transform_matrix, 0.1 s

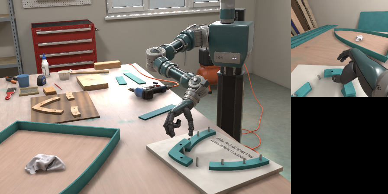R 740 2 116, 54 32 -78, 64 -76 13, 56, tips 15 11 125, 24 82 126, 6 82 126, -10 40 66, -22 39 59. Base. Camera 1893 429 684, -85 -42 -32, -43 90 -4
matrix: 0.552 0.637 0.538 0.740 0.565 -0.760 0.321 0.002 0.613 0.127 -0.780 0.116; gripper: 0.056; thumb: 0.015 0.011 0.125; index: 0.024 0.082 0.126; middle: 0.006 0.082 0.126; ring: -0.010 0.040 0.066; little: -0.022 0.039 0.059
base: 0.000 0.000 0.000

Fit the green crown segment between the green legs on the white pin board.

matrix: 0.573 0.702 0.423 0.747 0.652 -0.703 0.284 0.007 0.497 0.113 -0.860 0.119; thumb: 0.015 0.012 0.125; middle: 0.006 0.082 0.125; little: -0.021 0.039 0.059
